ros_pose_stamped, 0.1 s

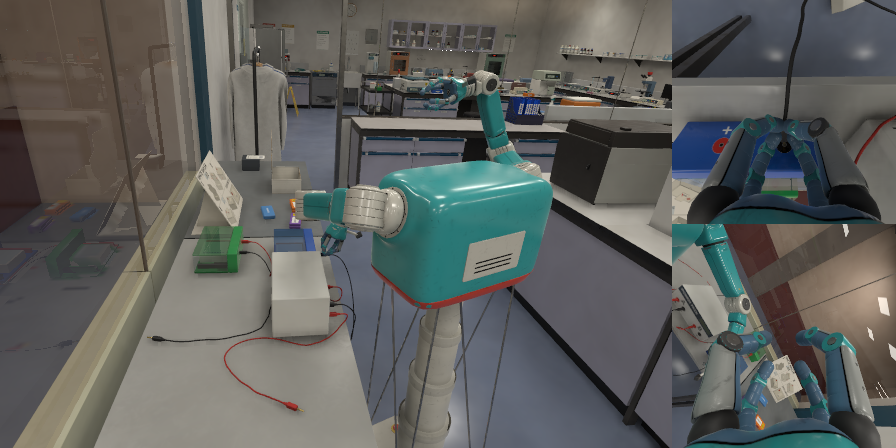R 339 -123 651, 13 97 -21, 95 -6 32, 39, tips 0 -27 123, 26 0 123, 0 26 123, -26 0 123. L 517 116 58, 12 32 -94, -90 -37 -24, 6, tips 0 7 121, 8 0 122, 0 -13 123, -14 0 124. Base. Camera -724 785 813, 79 -45 -41, -47 -88 5
right_pose: {position: {x: 0.3385, y: -0.1228, z: 0.6515}, orientation: {x: -0.493, y: -0.601, z: -0.535, w: 0.330}}
right_gripper: {position: 0.0393}
right_thumb: {thumb_x: 0.0000, thumb_y: -0.0266, thumb_z: 0.1229}
right_index: {index_x: 0.0261, index_y: 0.0000, index_z: 0.1231}
right_middle: {middle_x: 0.0000, middle_y: 0.0261, middle_z: 0.1231}
right_ring: {ring_x: -0.0261, ring_y: 0.0000, ring_z: 0.1231}
left_pose: {position: {x: 0.5174, y: 0.1165, z: 0.0582}, orientation: {x: -0.827, y: 0.535, z: 0.038, w: 0.167}}
left_gripper: {position: 0.0064}
left_thumb: {thumb_x: 0.0000, thumb_y: 0.0071, thumb_z: 0.1212}
left_index: {index_x: 0.0082, index_y: 0.0000, index_z: 0.1219}
left_middle: {middle_x: 0.0000, middle_y: -0.0127, middle_z: 0.1233}
left_ring: {ring_x: -0.0141, ring_y: 0.0000, ring_z: 0.1235}
base: {forward: 0.0000, left: 0.0000, turn_left: 0.000}

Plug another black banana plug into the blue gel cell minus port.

right_pose: {position: {x: 0.3386, y: -0.1226, z: 0.6515}, orientation: {x: -0.493, y: -0.601, z: -0.535, w: 0.330}}
right_gripper: {position: 0.0400}
right_thumb: {thumb_x: 0.0000, thumb_y: -0.0268, thumb_z: 0.1229}
right_index: {index_x: 0.0268, index_y: 0.0000, index_z: 0.1233}
right_middle: {middle_x: 0.0000, middle_y: 0.0268, middle_z: 0.1233}
right_ring: {ring_x: -0.0269, ring_y: 0.0000, ring_z: 0.1233}
left_pose: {position: {x: 0.5195, y: 0.1213, z: 0.0587}, orientation: {x: -0.828, y: 0.534, z: 0.037, w: 0.168}}
left_gripper: {position: 0.0000}
left_thumb: {thumb_x: 0.0000, thumb_y: -0.0069, thumb_z: 0.1122}
left_index: {index_x: -0.0148, index_y: 0.0000, index_z: 0.1059}
left_middle: {middle_x: 0.0000, middle_y: 0.0143, middle_z: 0.1053}
left_ring: {ring_x: 0.0129, ring_y: 0.0000, ring_z: 0.1055}
base: {forward: 0.0001, left: 0.0000, turn_left: 0.001}
